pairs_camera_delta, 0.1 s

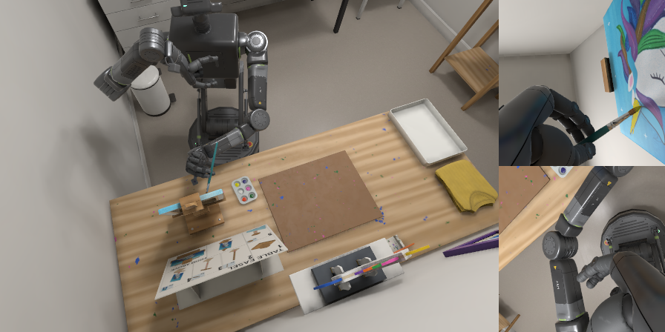R -124 -327 938, 85 -29 44, -17 64 75, 72, tips 15 3 124, 24 90 126, 6 90 125, -10 41 66, -21 40 59. L -135 24 924, 74 25 -62, 64 1 77, 4, tips 15 -38 125, 24 -57 125, 6 -57 125, -10 -43 56, -22 -42 51. Base. Camera 1145, -1 -43 -90

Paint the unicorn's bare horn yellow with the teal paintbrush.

R: position x=+0 y=+0 z=+0 grip=+1 thumb thumb_x=+0 thumb_y=-1 thumb_z=+0 index index_x=+0 index_y=+0 index_z=+0 middle middle_x=+0 middle_y=+0 middle_z=+0 little little_x=+0 little_y=+0 little_z=+0 | L: position x=+8 y=-2 z=-5 grip=-4 thumb thumb_x=+1 thumb_y=-10 thumb_z=-3 index index_x=-1 index_y=+4 index_z=-1 middle middle_x=+0 middle_y=+3 middle_z=-1 ring ring_x=+0 ring_y=+1 ring_z=+0 little little_x=+0 little_y=+0 little_z=+0 | base forward=+0 left=+0 turn_left=+0.0
